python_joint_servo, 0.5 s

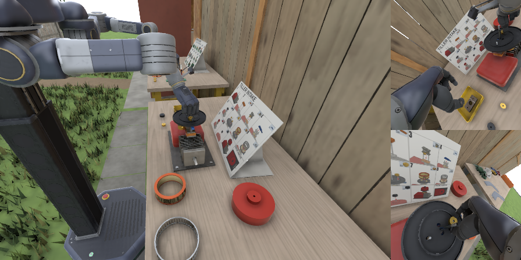R joints -1 89 -107 77 67 -99 136, 501 -25 220, 0 0 -100, 55 -83 0, 9, tips 15 30 124, 16 63 125, 7 45 63, -10 42 56, -22 41 51. L joints 84 98 -92 108 97 -48 -1, 458 311 322, 0 0 -100, -91 41 0, 22, tips 15 -21 124, 16 -72 125, 6 -43 74, -10 -40 66, -21 -40 59. Torso joints 635. Base. Camera 380 -688 606, 18 81 -56, 98 -20 1
right.servo_j([-0.014, 1.557, -1.871, 1.342, 1.172, -1.735, 2.367])
right.gripper.move(0.009)
right.move_thumb(0.015, 0.030, 0.124)
right.move_index(0.016, 0.063, 0.125)
right.move_middle(0.007, 0.045, 0.063)
right.move_ring(-0.010, 0.042, 0.056)
right.move_little(-0.022, 0.041, 0.051)
left.servo_j([1.461, 1.708, -1.612, 1.879, 1.701, -0.845, -0.022])
left.gripper.move(0.022)
left.move_thumb(0.015, -0.021, 0.124)
left.move_index(0.016, -0.072, 0.125)
left.move_middle(0.006, -0.043, 0.074)
left.move_ring(-0.010, -0.040, 0.066)
left.move_little(-0.021, -0.040, 0.059)
torso.move(0.635)
base.move(0.000, 0.000, 0.000)

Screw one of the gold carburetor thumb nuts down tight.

right.servo_j([0.093, 1.623, -1.939, 1.535, 1.065, -1.522, 2.130])
right.gripper.move(0.016)
right.move_thumb(0.014, 0.025, 0.124)
right.move_index(0.015, 0.068, 0.125)
right.move_middle(0.007, 0.044, 0.063)
right.move_ring(-0.009, 0.041, 0.056)
left.servo_j([1.461, 1.709, -1.611, 1.880, 1.700, -0.845, -0.020])
left.move_index(0.016, -0.073, 0.125)
